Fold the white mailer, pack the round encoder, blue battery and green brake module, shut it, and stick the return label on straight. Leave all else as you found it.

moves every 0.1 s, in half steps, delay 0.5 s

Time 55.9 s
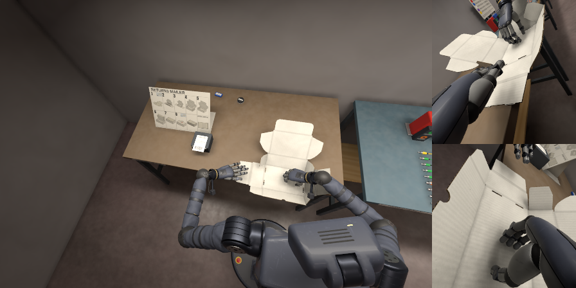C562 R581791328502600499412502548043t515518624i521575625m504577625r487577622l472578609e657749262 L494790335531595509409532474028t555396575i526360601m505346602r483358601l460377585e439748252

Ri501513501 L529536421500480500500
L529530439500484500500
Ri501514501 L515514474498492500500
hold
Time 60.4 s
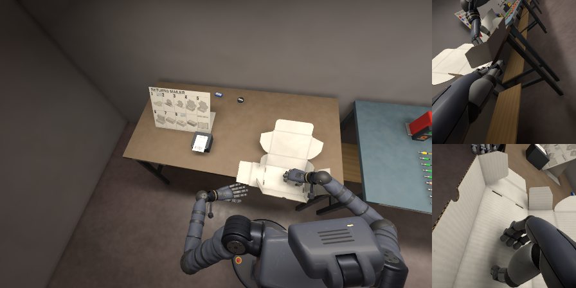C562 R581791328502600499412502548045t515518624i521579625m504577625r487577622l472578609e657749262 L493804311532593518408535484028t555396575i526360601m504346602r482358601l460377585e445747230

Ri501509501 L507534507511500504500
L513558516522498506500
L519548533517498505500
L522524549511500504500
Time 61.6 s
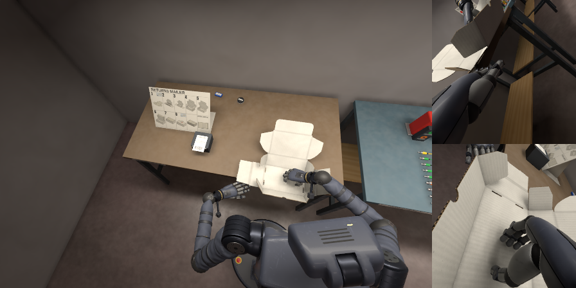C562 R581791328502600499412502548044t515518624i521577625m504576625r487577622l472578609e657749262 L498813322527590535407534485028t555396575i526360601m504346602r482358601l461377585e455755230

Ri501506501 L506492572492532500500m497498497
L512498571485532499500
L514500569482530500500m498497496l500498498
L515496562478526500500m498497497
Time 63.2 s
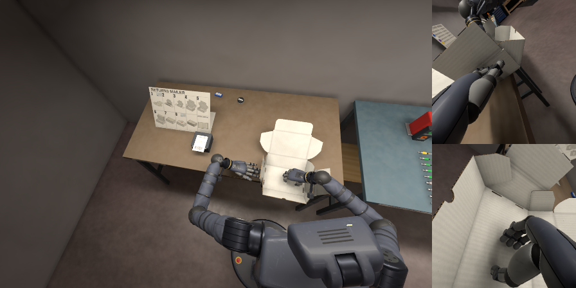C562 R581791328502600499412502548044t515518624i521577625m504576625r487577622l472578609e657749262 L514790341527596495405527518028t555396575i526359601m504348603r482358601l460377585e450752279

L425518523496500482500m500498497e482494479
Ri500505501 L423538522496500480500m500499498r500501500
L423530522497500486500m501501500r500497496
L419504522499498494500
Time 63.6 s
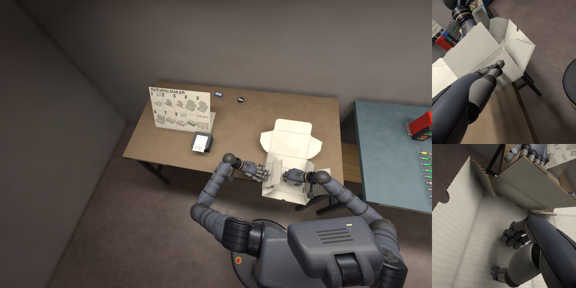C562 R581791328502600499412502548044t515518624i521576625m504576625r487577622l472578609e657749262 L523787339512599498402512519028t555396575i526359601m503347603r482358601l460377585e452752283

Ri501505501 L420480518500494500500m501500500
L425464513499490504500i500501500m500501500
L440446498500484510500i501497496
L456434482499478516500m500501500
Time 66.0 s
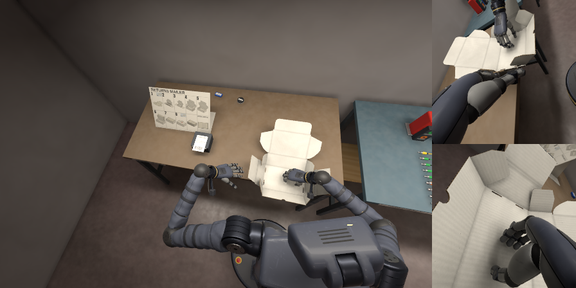C562 R581791328502600499412502548044t515518624i521576625m504577625r487577622l472578609e657749262 L487755325500600501404500472050t576438602i523381618m504364617r485366608l462380589e427731256

L500500502i500501501
L500494502
R505528495e495492497 L501486504i500501500l501501501e502490502
Re493482495 L501478504e504480499
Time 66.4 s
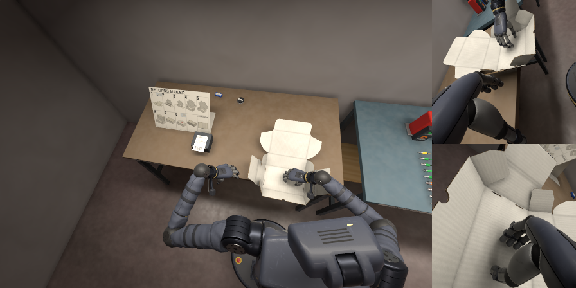C562 R581791328502600499412502548044t515518624i521576625m504577625r487577622l472578609e657749262 L487755325500600501404500472096t520507625i521394624m504392625r487391621l470392600e427731256

Ri500504501e491478494 L501474504i500499500e502470498
Re488480492 L501470504i500500501e500466500
Re486478493 L501466504i500500501l500499500e500464500
Re486476493 L501464504e500464500
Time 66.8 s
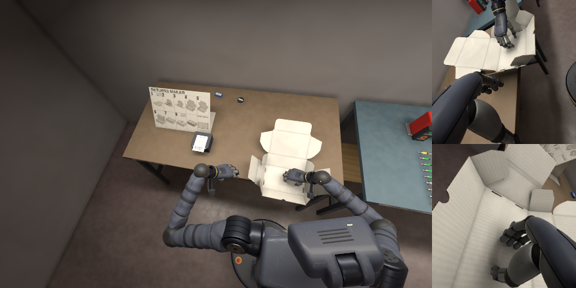C562 R581791328502600499412502548044t515518624i521576625m504577625r487577622l472578609e657749262 L487754325500600501404500472096t516512623i521394624m504393625r487393622l471395602e427731256

Re487476495 L500466502i500499500e500464500
Rm501500500e489480496 L500470502e500468498
R507526495e489484496 L501476504e500474500
Re491490498 L501484504e500482500
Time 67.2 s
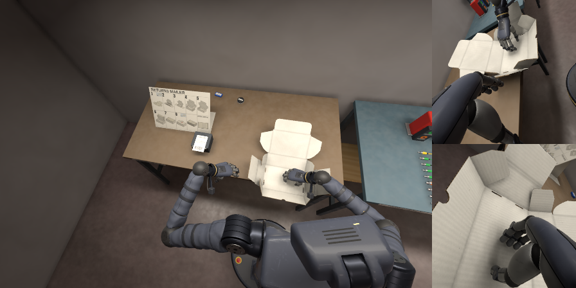C562 R581791328502600499412502548044t515518624i521576625m504577625r487577622l472578609e656743261 L487747325500600501404500472096t515512623i521394624m504393625r487393622l472396602e428725256

L501492504e500490500
Le500498500
hold
Rm499500500
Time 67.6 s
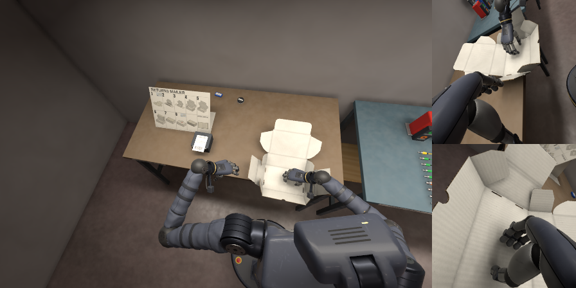C562 R581791328502600499412502548044t515518624i521576625m504577625r487577622l472578609e654738260 L487740325500600501404500472096t515512623i521394624m504393625r487393622l472397603e428718256

hold
hold
L538520507495488495500
L575538509490474490500
L587544505487470488500
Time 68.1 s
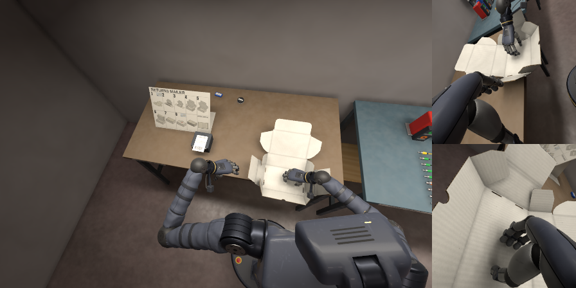C562 R581791328501600499412502548044t515518624i521576625m504577625r487577622l472578609e653736259 L487738325500600501404500472096t515512623i521394624m504393625r487393622l472397603e428715256

Ri501505501 L586544499487470486500e528540509
L584546493489470486500
L585546487489470486500
Rm501500500 L584546481489472486500
L584546479489470486500e564566471
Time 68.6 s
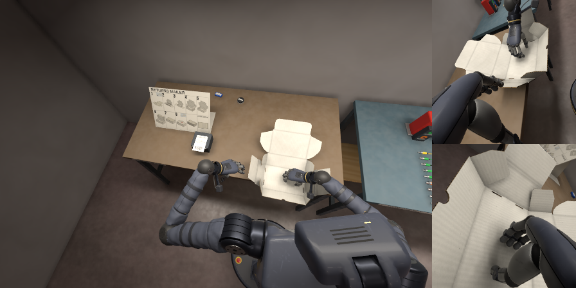C562 R581791328502600499412502548044t515518624i521576625m504577625r487577622l472578609e654736259 L497743325505600496408503461096t515512623i521394624m504394625r487393622l472397603e428717258

L584544479489470486500e574568461
L585544475489472486500e580562453
L580546474487472488500e583552445
L571548476487472488500e580540441
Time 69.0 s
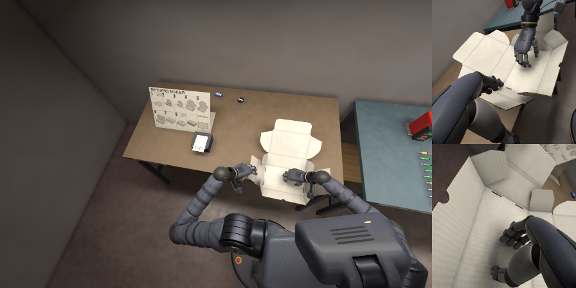C562 R581791328502600499412502548044t515518624i521576625m504577625r487577622l472578609e654736259 L516753323516598489420507441096t515512623i521394624m504394625r487393622l472397603e436726259

Rm499500500 L550558486495482493500
L530570496500494498500
L517572503
L510568510
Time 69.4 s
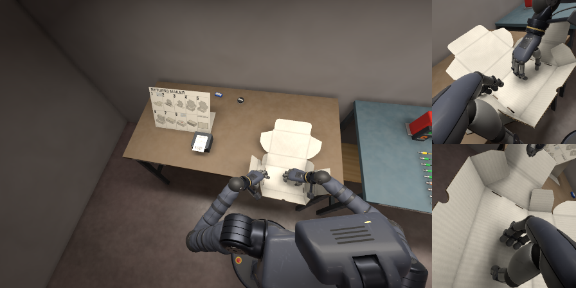C562 R581791328502600499412502548044t515518624i521576625m505576625r487577622l472578609e654736259 L535763317529594485436508424096t515512623i521394624m504394625r487393622l472397603e451741251

L511550522
Ri500505501 L511526535
L509498537
L507478537500500500500t497493502
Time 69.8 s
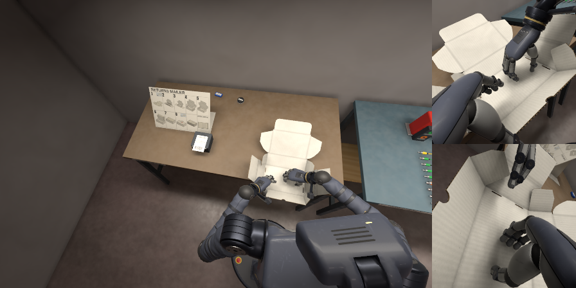C562 R581791328502600499412502548044t515518624i521577625m504576625r487577622l472578609e653736259 L546777313535593485445507417096t515512623i521394624m504394625r487393622l472397603e464746241

L508472541t495490503
Ri501503501 L509476543498500500500t494489503
L513486544491504506500t494490503
Ri501504501 L516498542482510512500
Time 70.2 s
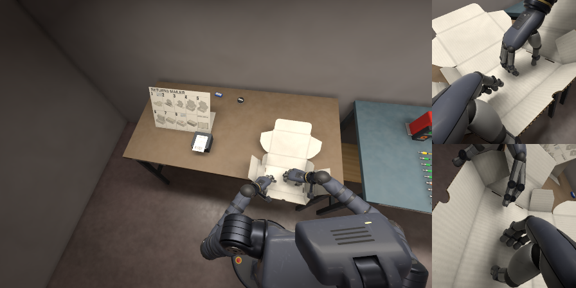C562 R581791328502600499412502548044t515518624i521577625m504576625r487577622l472578609e654735259 L548785318535592485445507417096t519520620i521394624m504394625r487393622l472397603e467748243

Ri501504502 L514508530477514517500t496492502
L509516513475514519500
L506524499473512520500
L504530491473512518500
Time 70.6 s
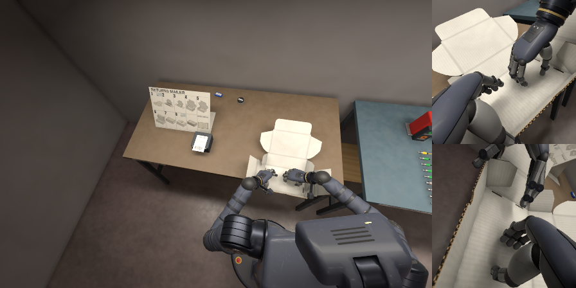C562 R581791328502600499412502548044t515518624i521577625m504576625r487577622l472578609e654736259 L550779325534593483444505417096t517514622i521394624m504394625r487393622l472397603e469750252

L504532489475514517500
L502530491477512517500
Ri500504500 L501522496484508511500t499494501
Lt499493502
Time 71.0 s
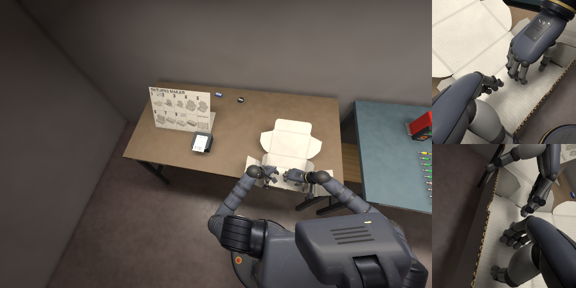C562 R581790328502600499412502548044t515518624i521576626m504576625r487577622l472578609e654736259 L551781328519591464438483424096t514511623i521394624m504394625r487393622l472397603e474751268

Lt498492502
hold
Ri501504501 Lt498493501r498500501
R505510495 Lt498494501
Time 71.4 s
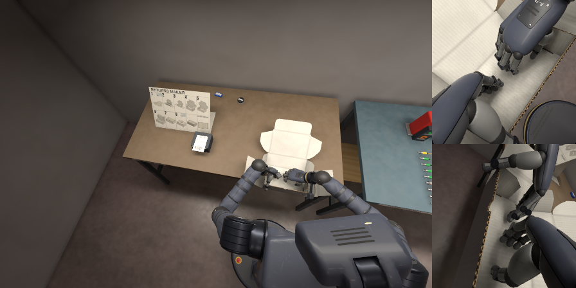C562 R581790328502600500412502548044t515518624i521576626m504576625r487577622l472578609e654735259 L552784326505586449435464433096t515513623i521394624m504394625r488393621l472397603e479750278

R504480491i502504501 Lt498495501
R502452491497504496500 Lt498495501
R502436502502512500500i500498499
R505444503503522504500i499497499 Lt497495501r497499501
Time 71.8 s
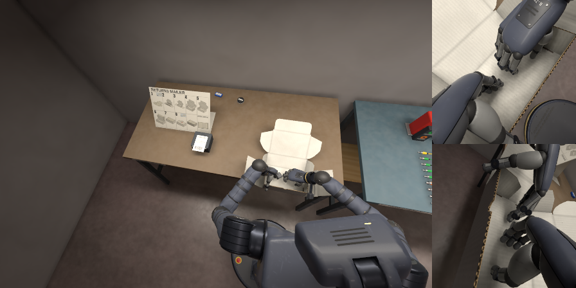C562 R581791328502600500412502548044t515518624i520576625m504576625r487577622l472578609e653736259 L552784326505586450435465433096t515512623i521394624m504394625r489393621l472397603e479750278

R507452505503530505500i499497499
R510458508503536505500 Lt497495501
R510462510505536507500i500499500
R513470512505528505500
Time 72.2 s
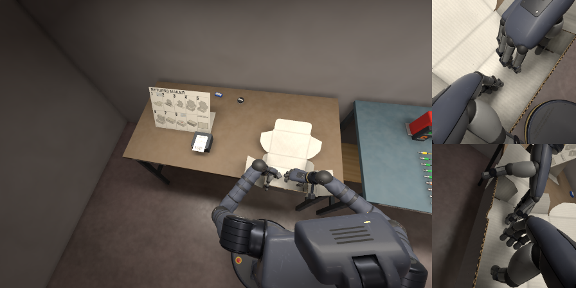C562 R581783326504600499414504551046t515518624i522580626m504576625r487577622l472578609e655734259 L552784326505586450435465433096t516511623i521394624m504394625r489393622l472397603e479750278

R517476513504514501500 Lr497499500
R524480518508496498500
R535484524507478495500 Lr497499499
R549486529507466493500
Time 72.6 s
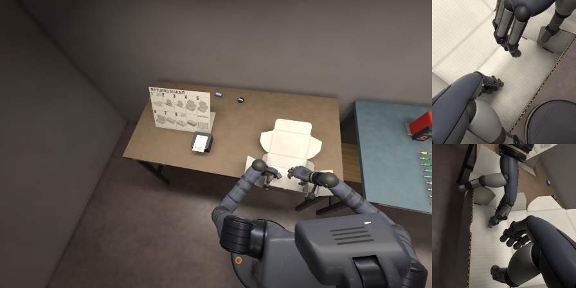C562 R583773327499600501428499570044t515518624i521577625m504576625r487577622l472578609e657734256 L552784326505587450435465433096t515510623i521394624m504394625r488393622l472397603e479750278

R558488535507464493500
R563488538507464493500
R563488538507464493500 Lr496499501
R558492537506464491500 L499518496
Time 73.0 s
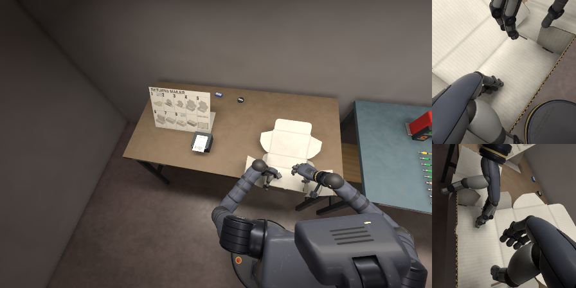C562 R587767329499600507432494573044t515518624i521576625m504576625r487577622l472578609e659734253 L552784326505587450435465433096t515510623i521394624m504394625r488393622l472397603e479750278

R548496537508464490500
R535504534507468493500
R522518526505476495500
R511538522504486497500 Lr497499500
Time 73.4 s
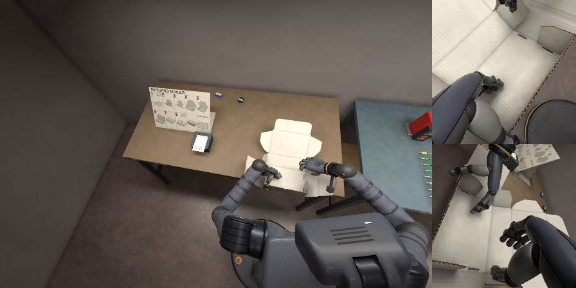C562 R599763336503599513414496551044t515518624i521576625m504576625r487577622l472578609e667724257 L552784326505586450435465433096t515510623i521394624m504394625r488393621l472397603e479750278

R506562519500494498500
R505572515
R503564514500500500500
R502544512t500507500i500493500m500493500r500492500l500492500 Lt499495501
